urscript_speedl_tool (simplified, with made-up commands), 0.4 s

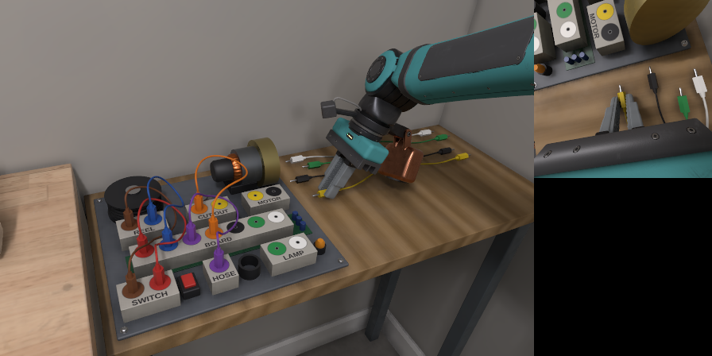R 136 451 621, -42 89 -17, -38 0 93, 13. Camera 461, 3 57 82, 100 -5 0

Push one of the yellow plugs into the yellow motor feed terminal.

speedl(in_tool([0.032, -0.001, -0.057, 0.13, -0.09, -0.30]), a=5)
rq_move(255)
